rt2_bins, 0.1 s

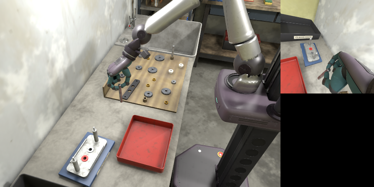R 567 156 1090, -8 16 -98, 83 55 2, 2, tips 18 34 106, 18 56 108, 7 45 62, -10 43 56, -22 41 51. Base. Camera 357 810 1697, 13 -72 -68, -98 -20 1

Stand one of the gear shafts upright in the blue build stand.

0 136 144 129 128 127 125 255 128 128 128 128 128 128 128 128 128 128 128 128 128 128 128 128 128 128
